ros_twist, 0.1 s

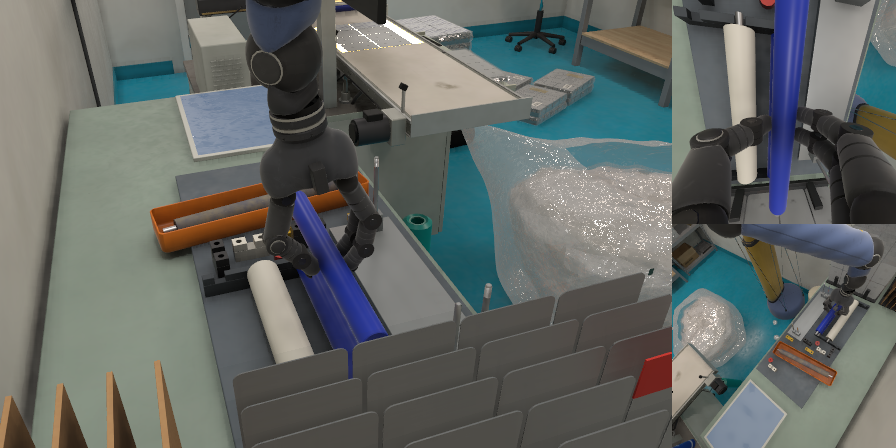R 734 -490 1001, -15 2 -99, -97 16 15, 26, tips 0 -25 176, 15 23 178, -15 23 177. Base. Camera 1008 55 1442, -39 -74 -54, -88 47 -2

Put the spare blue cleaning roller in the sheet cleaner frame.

twist: {linear: {x: -0.226, y: -0.016, z: 0.072}, angular: {x: -0.06, y: -0.30, z: 0.00}}
gripper: {position: 0.011}
thumb: {thumb_x: 0.000, thumb_y: 0.000, thumb_z: 0.000}
index: {index_x: 0.000, index_y: 0.000, index_z: 0.000}
middle: {middle_x: 0.000, middle_y: 0.000, middle_z: 0.000}
cmd_vel: {linear: {x: 0.000, y: 0.000}, angular: {z: 0.00}}
